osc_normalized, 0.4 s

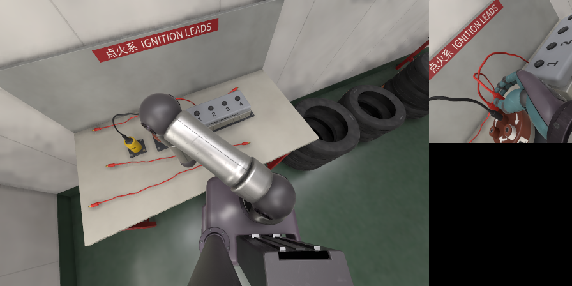R 455 382 156, 52 85 -11, 85 -52 2, 11, tips 15 35 125, 24 61 126, 7 60 125, -10 43 56, -22 41 51. Base. Camera 3 155 838, 43 -1 -90, -2 -100 0

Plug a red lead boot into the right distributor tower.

[0.000, 0.001, -0.063, 0.020, -0.060, 0.014, 1.00, 0.000, 0.000, 0.000, 0.000, 0.000, 0.000, 0.000, 0.000, 0.000, 0.000, 0.000, 0.000, 0.000, 0.000, 0.000, 0.000, 0.000, 0.000]
